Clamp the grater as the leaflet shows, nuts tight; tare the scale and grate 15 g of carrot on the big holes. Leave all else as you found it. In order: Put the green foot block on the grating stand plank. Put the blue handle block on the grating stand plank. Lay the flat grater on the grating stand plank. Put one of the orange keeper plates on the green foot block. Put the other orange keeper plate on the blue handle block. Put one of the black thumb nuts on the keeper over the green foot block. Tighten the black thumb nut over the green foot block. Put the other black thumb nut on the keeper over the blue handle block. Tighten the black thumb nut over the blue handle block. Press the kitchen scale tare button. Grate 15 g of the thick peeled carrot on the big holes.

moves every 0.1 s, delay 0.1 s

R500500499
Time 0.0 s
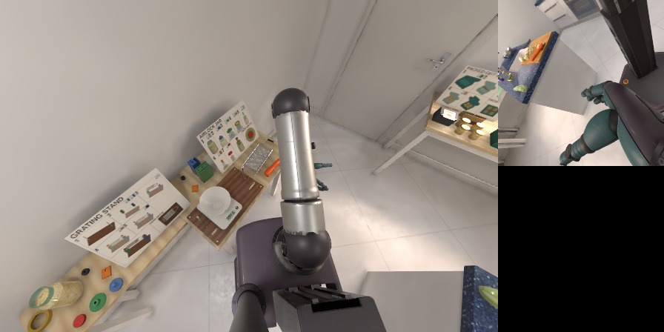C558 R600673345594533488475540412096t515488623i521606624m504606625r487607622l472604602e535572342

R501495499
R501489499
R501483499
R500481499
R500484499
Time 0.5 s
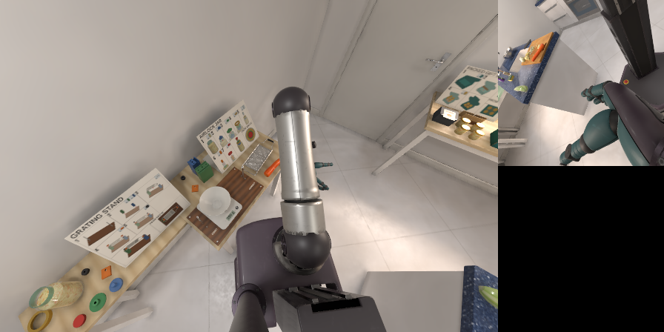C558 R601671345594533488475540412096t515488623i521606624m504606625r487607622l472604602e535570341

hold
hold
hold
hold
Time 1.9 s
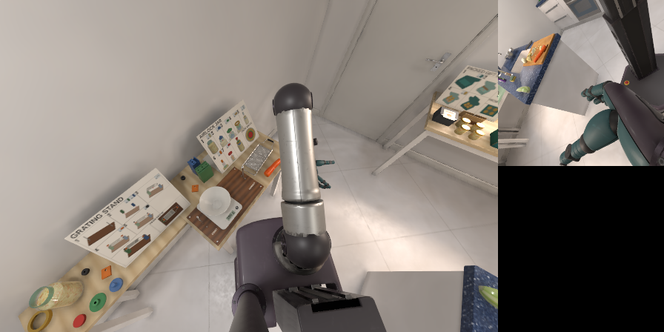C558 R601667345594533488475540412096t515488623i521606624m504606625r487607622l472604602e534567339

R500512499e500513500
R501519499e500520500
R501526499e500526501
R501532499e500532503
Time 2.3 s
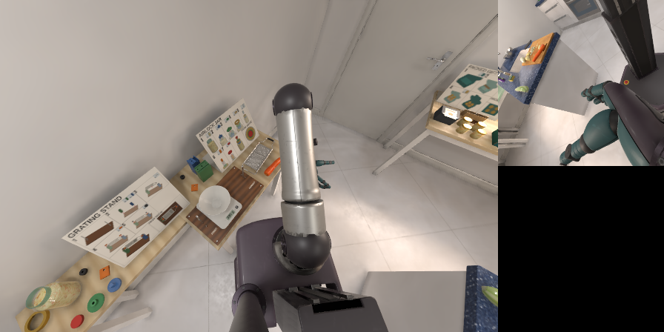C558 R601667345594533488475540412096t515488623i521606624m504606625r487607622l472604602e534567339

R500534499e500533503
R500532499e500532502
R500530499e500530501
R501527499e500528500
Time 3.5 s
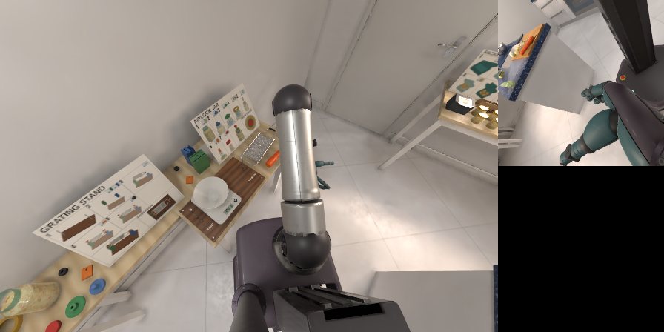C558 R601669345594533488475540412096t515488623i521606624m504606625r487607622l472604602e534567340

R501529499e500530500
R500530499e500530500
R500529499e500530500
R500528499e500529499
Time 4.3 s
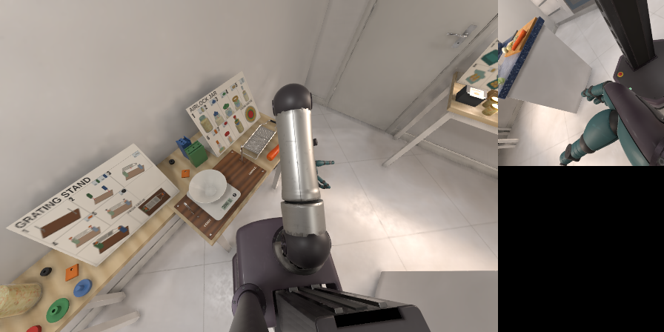C558 R600667345594533488475540412096t515488623i521606624m504606625r487607622l472604602e534566340

R501503499
hold
hold
hold
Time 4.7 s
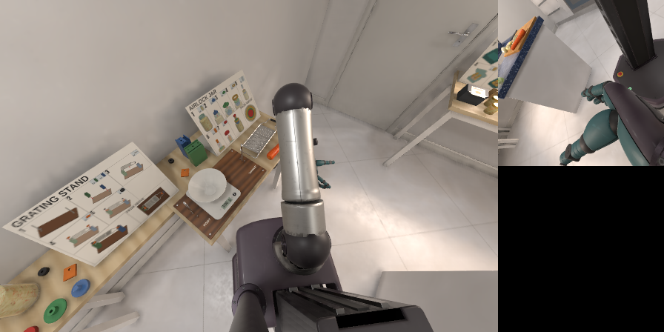C558 R601667345594533488475540412096t515488623i521606624m504606625r487607622l472604602e534567339

R499500499501500500500
R492499499504501498500
R482497499508502495500
R471496498513503491500
R463495498517504488500
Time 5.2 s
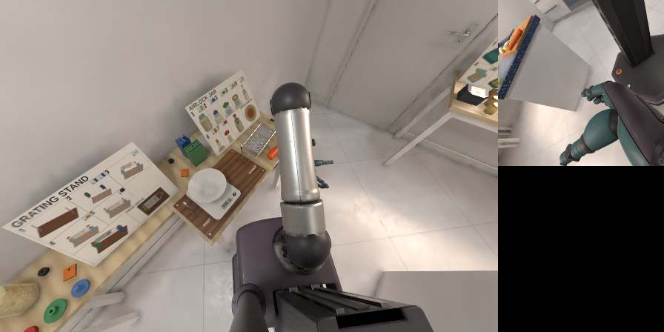C558 R598667345594531488475545414096t515488623i521606624m504606625r487607622l472604602e533566339

R458496497520505487500
R456496498522506486500
R456495498522506487500
R456495498523506488500
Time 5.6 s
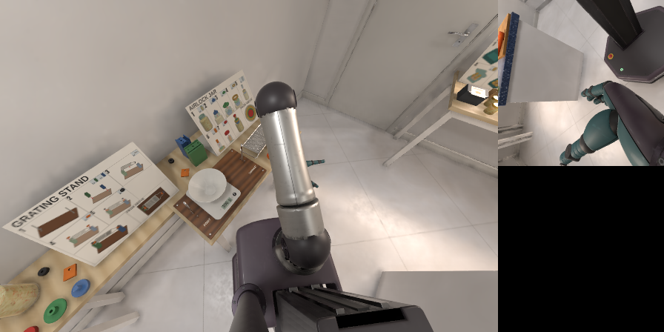C558 R585665345597519489479565427096t515488623i521606624m504606625r487607622l472604602e523563335

R455495498523506488500
R455495498523507489500
R455495498523507490500
R456495499524507491500
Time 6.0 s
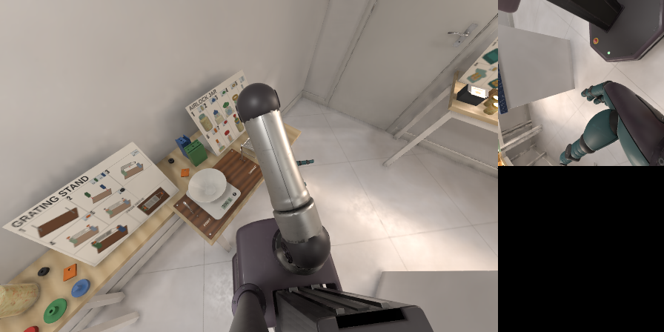C558 R571663344598510486484583446096t515488623i521606624m504606625r487607622l472604602e512560329

R457495499524508491500
R456494499524508492500e468495474
R456494499524508493500
R456494499524508494500
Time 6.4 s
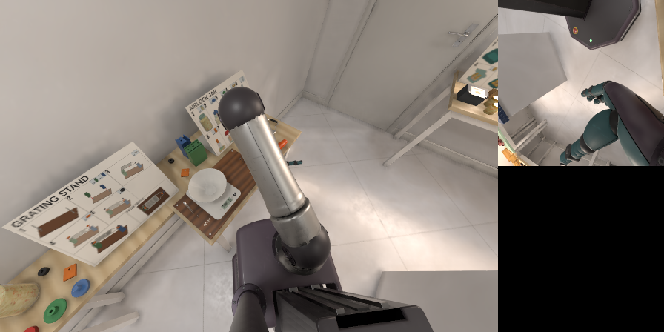C558 R558661344598505480489595470096t515488623i521606624m504606625r487607622l472604602e503558322

R456493498525508494500
R456493499525509495500
R457493499525509495500
R457493499524509496500
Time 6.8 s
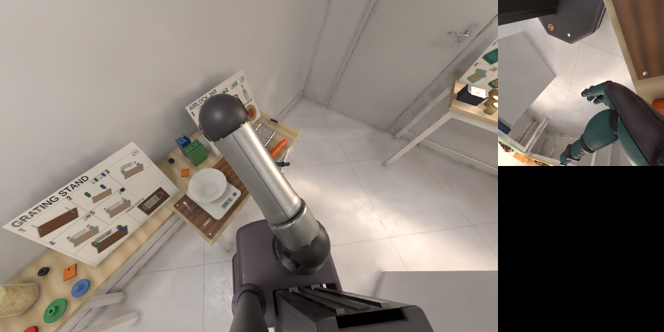C558 R544659344596506473493600497096t515488623i521606624m504606625r487607622l472604602e494556313

R457493499524509497500
R456492499524509498500
R456492499525510499500
R456492499525510500500
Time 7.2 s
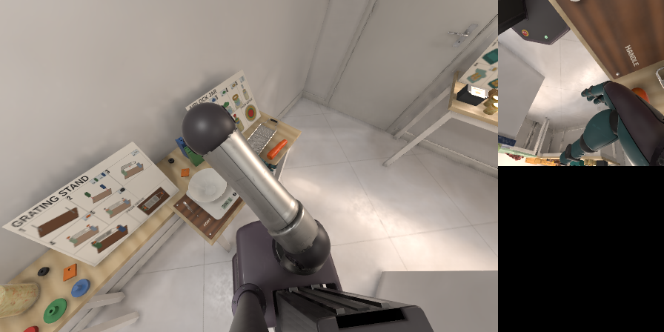C558 R530657343593510465498597523096t515488623i521606624m504606625r487607622l472604602e489555305

R457492498525510501500
R457492498524510501500
R457492498524510502500e485500470
R459492499523510502500
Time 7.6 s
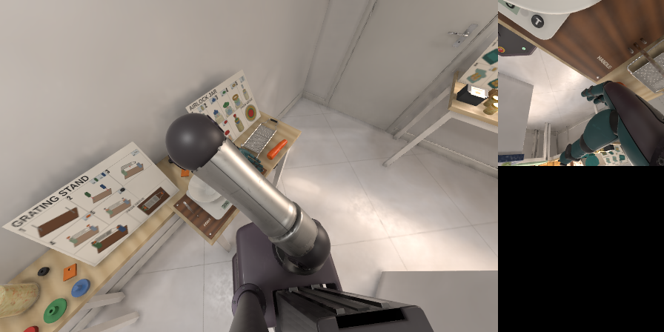C558 R517655343589521460501588548096t515488623i521606624m504606625r487607622l472604602e484553296

R470494498517508502500
R483496499
hold
hold
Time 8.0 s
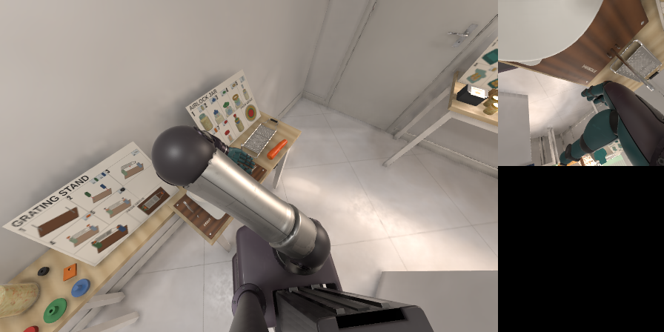C558 R507654343585530457504578563096t515488623i521606624m504606625r487607622l472604602e481553289

hold
hold
R488497498507503501500
R475494498514506503500
R463492498520509505500
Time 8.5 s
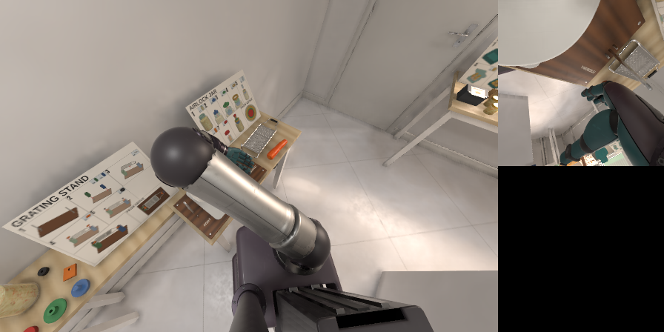C558 R505654342584532457505576565096t515488623i521606624m504606625r487607622l472604602e481553288

R459491498522511506500
R458491498523512507500
R458491498523512507500
R457491497523512508500
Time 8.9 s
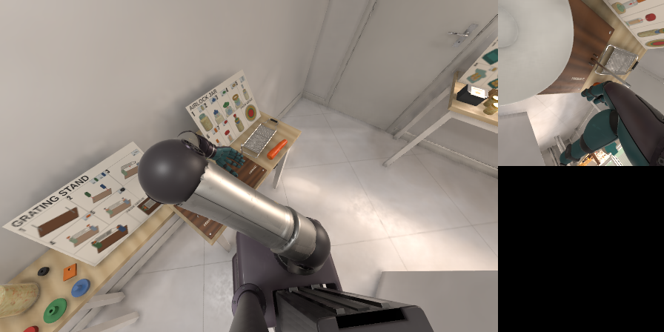C558 R493652342577547457509560580096t515488623i521606624m504606625r487607622l472604602e479553281

R457491497522512509500
R457491497521512510500
R458491497521512510500
R458491499521512511500
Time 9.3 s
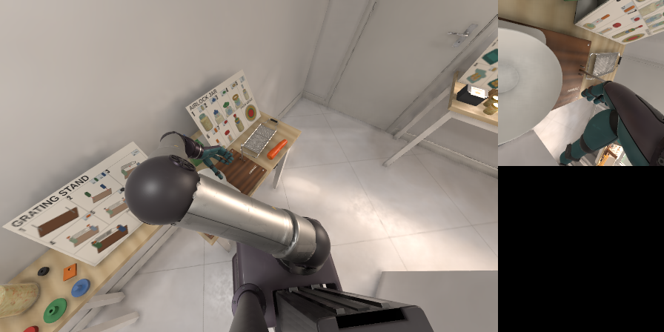C558 R479650342567563461515541590096t515488623i521606624m504606625r487607622l472604602e477553274

R458492500520513511500
R459493503520513512500e490511482
R460494506519513513500e489513484
R461495510519513514500e489514487
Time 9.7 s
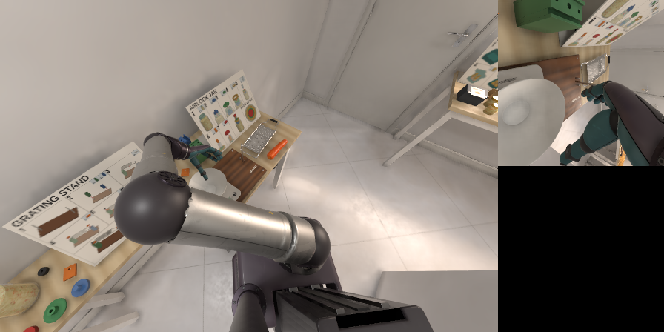C558 R465648342553578468524523594096t515488623i521606624m504606625r487607622l472604602e475555268

R462496514519513514500
R464498519518513515500
R467500523518513515500
R471502527517513516500
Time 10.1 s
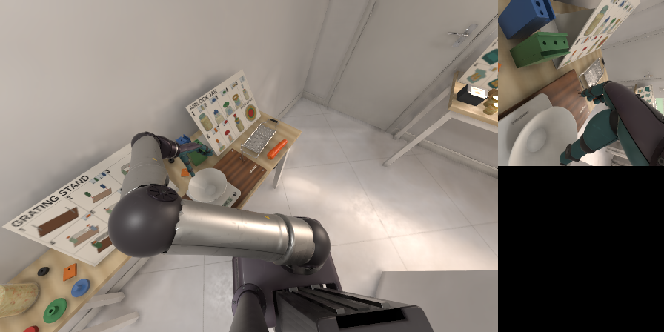C558 R452648347537590478535508593096t515488623i521606624m504606625r487607622l472604602e472559265

R475504531516513516500
R479505534516513517500
R483507536515513518500
R487508538515513519500
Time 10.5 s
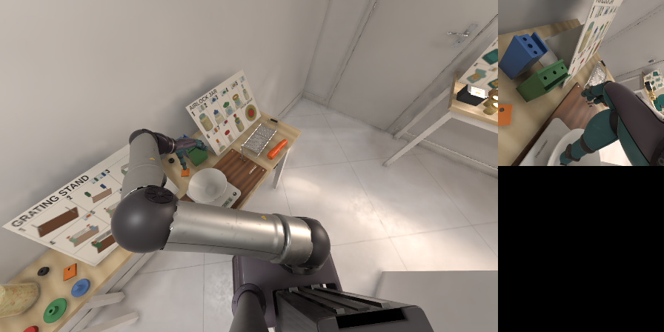C558 R444649357519598491547500588096t515488623i521606624m504606625r487607622l472604602e468565266

R490509539514513519500
R492509540513513519500
R494509539512513519500
R496508534511512517500
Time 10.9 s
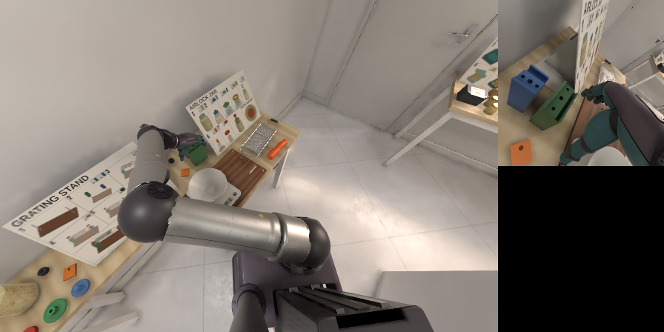C558 R439653370499600504559498581096t515488623i521606624m504606625r487607622l472604602e466569270

R497506527509509514500
R498504517506506509500
hold
hold
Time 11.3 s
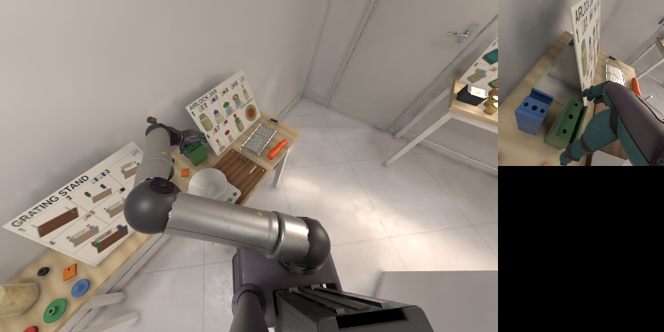C558 R437655379485598514567500574096t515488623i521606624m504606625r487607622l472604602e464573274

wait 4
R502498499
hold
hold
hold
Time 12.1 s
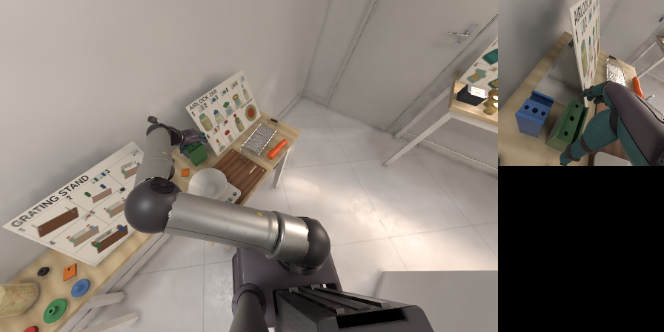C558 R437655379485598514567500574096t515488623i521606624m504606625r487607622l472604602e464573275

hold
R501506500
R501512501
R500518502
R500519503
R500519503
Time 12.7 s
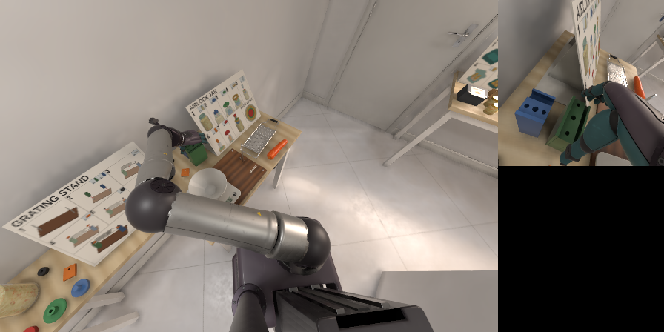C558 R437658380485598514567500574096t515488623i521606624m504606625r487607622l472604602e464575275

R500517503
R500514502
R500510501
hold
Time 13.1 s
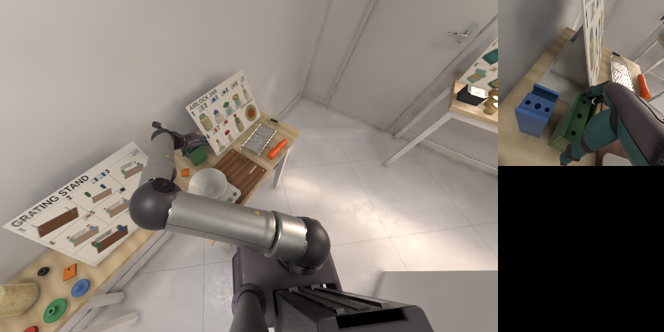C558 R437663381485598514567500574096t515488623i521606624m504606625r487607622l472604602e462578277

hold
R501501499
R501500499t500505501m500495500r500495500l500497502
hold
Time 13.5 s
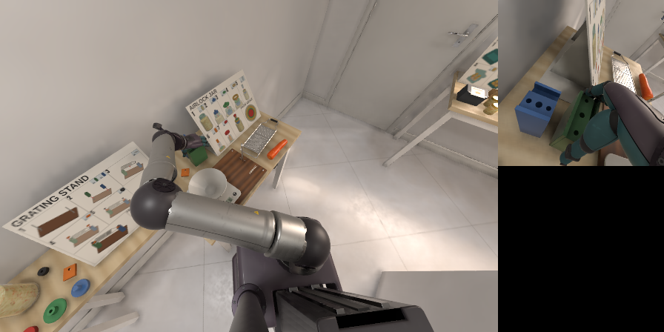C558 R437665381485598514567500574096t515488623i521606624m504606625r487607622l472604602e462579277

Rt500505501m500495500r500495500l500497502
Rt500506500m500495500r500495500l500496502
Rt500506500m500495500r500495500
Rt500505500m500495500r500495500l500497501
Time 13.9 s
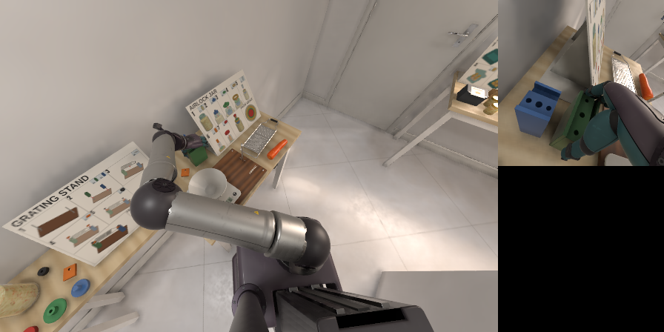C558 R437665381485598514567500574093t515495624i521606624m504600625r488600622l472600605e462579277

Rt500505500m500495500r500495500
Rt500506500m500501500r500495500l501500500
Rt500506501i500497501m500499500r500499500l500500501
Rt500517501i500491503m500495500
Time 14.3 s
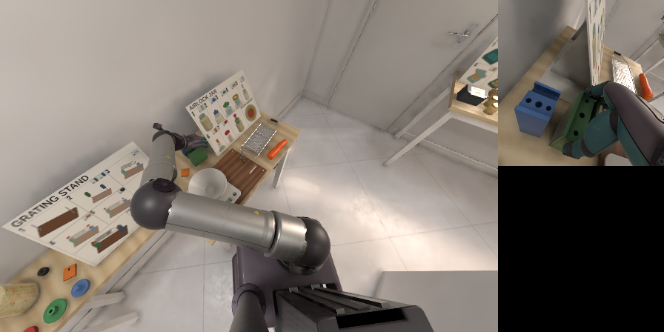C558 R437665381485598514567500574086t516500624i521606624m504597625r487595621l472597606e462579277

Rt501528499i499486504m500491500r500498500
Rt501531498i499486503m500490500r500496501
Rm500490500r500494501l500501500
Ri500487503
Ri500489503m501489500
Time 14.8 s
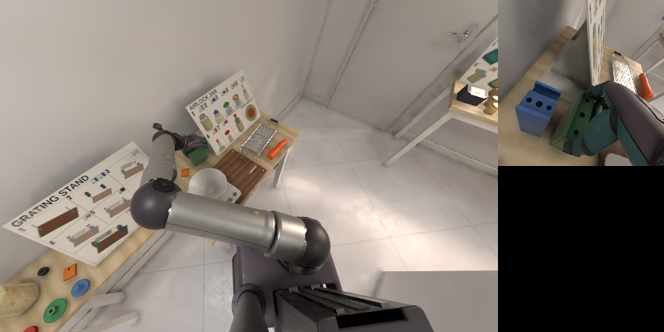C558 R437665381485598514567500574081t516503625i521601625m504596625r487596622l472596607e462579277

hold
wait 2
R501486499
R501473498
R502458494500495500500t500531497m500491500r501496500
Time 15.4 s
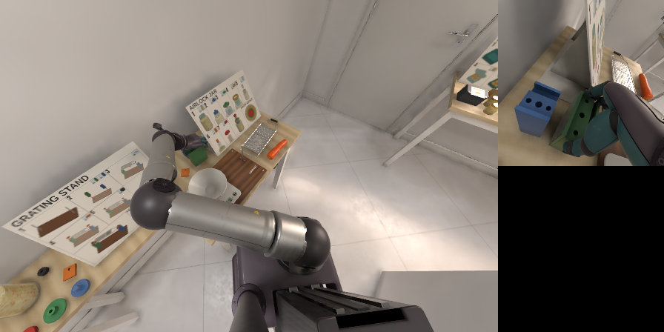C558 R437663381485598514567500574082t516502625i521603625m504595625r487595622l472596607e463578277

R503451488500489500500
R504452480500483500500
R504457474500479500500
R505463468500476500500
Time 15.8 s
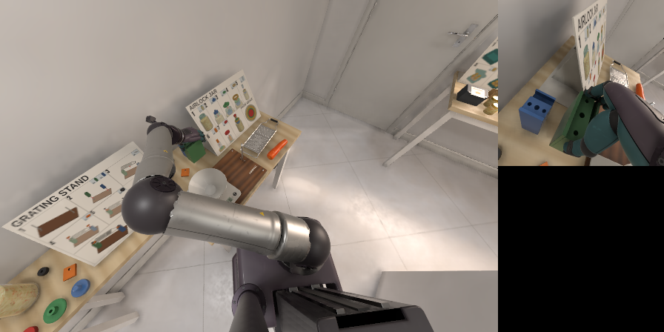C558 R437650377483598512558500581082t515502624i521603625m504596626r488595622l472596607e466569273

R505468464500475500500
R505471461500474500500
R505474459500474500500
R505476458500474500500
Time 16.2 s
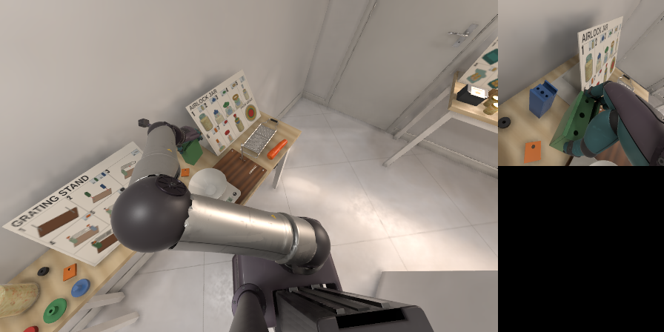C558 R438640365480598507532500595082t515502624i521603625m504596626r488595622l472596607e479550264

R506478457500474500500
R506480456500475500500
R506481456500475500500
R505481455499475500500
